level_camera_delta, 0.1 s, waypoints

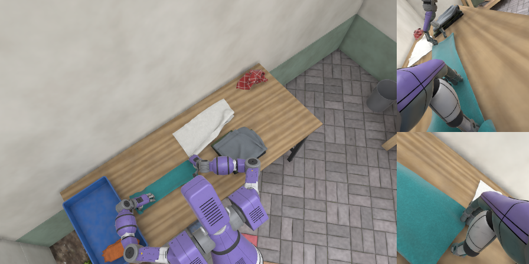R -118 1957 677, 0 100 0, -60 0 80, 48, tips 15 16 124, 20 78 125, 4 79 125, -13 78 122. L -428 1958 415, 2 100 2, -81 2 -59, 92, tips 16 4 124, 21 -101 126, 4 -103 126, -13 -104 122. Base. Camera 1983, -4 90 43, 100 5 0

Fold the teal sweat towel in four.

R498489498500500501499t500500500i500500500m499500500r500500500 L500500499500500500501t501501500i500499500m500500500r500500500 B500500500
